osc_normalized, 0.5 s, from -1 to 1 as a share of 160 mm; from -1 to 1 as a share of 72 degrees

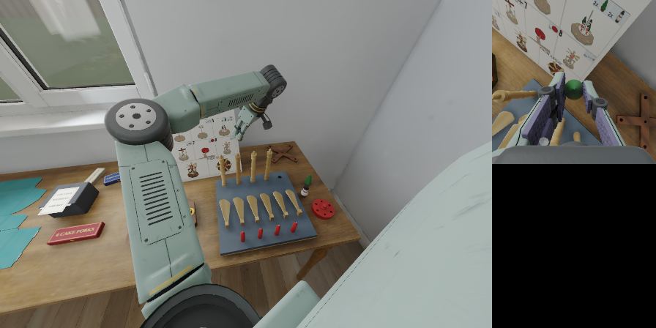R 720 -362 232, 48 15 -87, 32 -95 1, 24. Base. Head -35 43. Camera 224 -47 598, 60 -42 -68, -57 -82 0

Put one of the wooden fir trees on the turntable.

[-0.103, 0.647, 0.315, 0.002, 0.003, -0.150, 0.75, 0.000, 0.000, 0.000, 0.000, 0.000]
